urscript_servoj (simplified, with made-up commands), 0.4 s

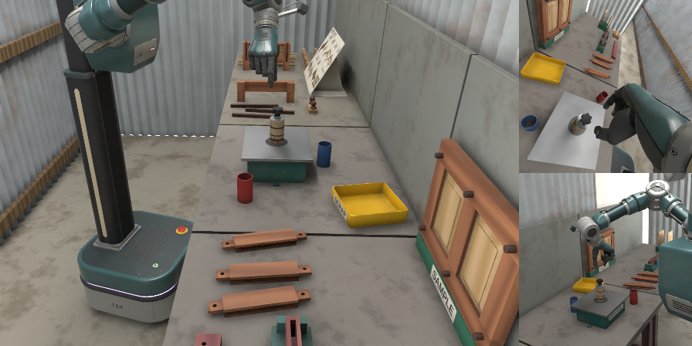R joints 120 11 -117 94 100 -101 158, 526 -31 272, 12 2 -99, 10 -99 0, 25, tips 15 19 124, 16 73 125, 6 44 74, -10 40 66, -21 39 60. Torso joints 578. Base. Camera 826 -1179 634, -24 84 -48, 96 29 1
servoj([2.1029, 0.1870, -2.0492, 1.6383, 1.7399, -1.7647, 2.7640])
rq_move(190)
set_thumb([0.015, 0.019, 0.124])
set_index([0.016, 0.073, 0.125])
set_middle([0.006, 0.044, 0.074])
set_ring([-0.010, 0.040, 0.066])
set_little([-0.021, 0.039, 0.060])
set_torso([0.578])
set_base([0.000, 0.000, 0.0000])

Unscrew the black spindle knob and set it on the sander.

servoj([1.9794, 0.1153, -2.0807, 1.3929, 1.8640, -1.8365, 2.8492])
rq_move(183)
set_thumb([0.015, 0.017, 0.124])
set_index([0.015, 0.076, 0.125])
set_little([-0.020, 0.039, 0.060])
set_base([0.000, 0.000, 0.0001])
